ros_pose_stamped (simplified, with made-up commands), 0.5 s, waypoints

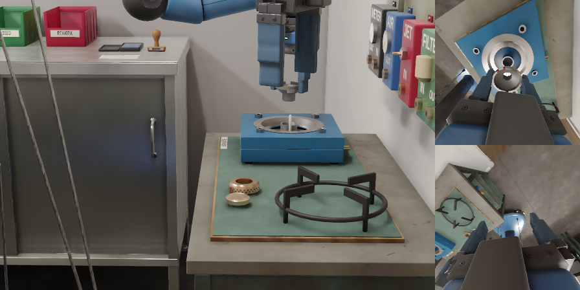R 650 -93 321, 0 0 -100, 0 -100 0, 94. L 375 544 163, 0 0 -100, 99 -10 0, 59. Base. Camera 1000 -901 475, -47 84 -28, 87 49 0
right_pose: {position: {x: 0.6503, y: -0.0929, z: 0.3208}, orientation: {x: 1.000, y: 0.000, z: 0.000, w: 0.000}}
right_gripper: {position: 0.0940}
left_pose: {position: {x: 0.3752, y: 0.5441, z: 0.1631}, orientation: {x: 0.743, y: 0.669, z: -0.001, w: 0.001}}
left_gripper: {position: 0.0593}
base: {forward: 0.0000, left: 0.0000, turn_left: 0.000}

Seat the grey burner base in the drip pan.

right_pose: {position: {x: 0.6502, y: -0.0933, z: 0.3207}, orientation: {x: 1.000, y: 0.000, z: 0.000, w: 0.000}}
left_pose: {position: {x: 0.3753, y: 0.5480, z: 0.1479}, orientation: {x: 0.749, y: 0.663, z: -0.002, w: 0.001}}
left_gripper: {position: 0.0493}
base: {forward: 0.0002, left: 0.0000, turn_left: 0.000}
